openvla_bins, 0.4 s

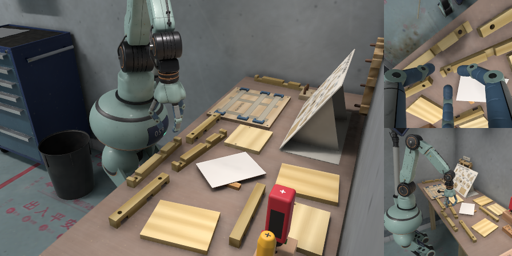R -64 -10 1027, 2 87 49, 100 2 -8, 42, tips 0 -34 145, 23 13 144, -23 13 144. Base. Camera 620, -2 -87 -48

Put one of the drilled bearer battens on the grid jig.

103 157 125 129 176 156 97 128 128 128 128 128 128 128 128 128 128 128 128
